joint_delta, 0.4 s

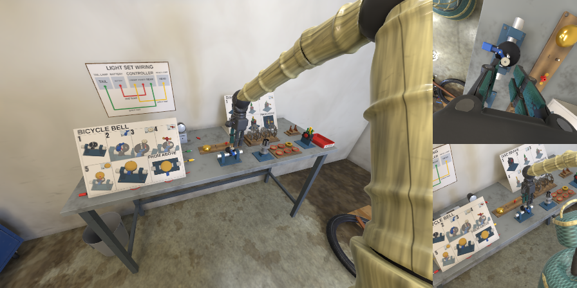R joints 145 18 13 97 -25 -53 96, 774 -250 122, 0 4 -100, 98 20 1, 30. Torso joints 513. Camera 137 -17 542, 82 -16 -55, -19 -98 0

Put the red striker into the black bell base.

R437584570410570439443500 T501
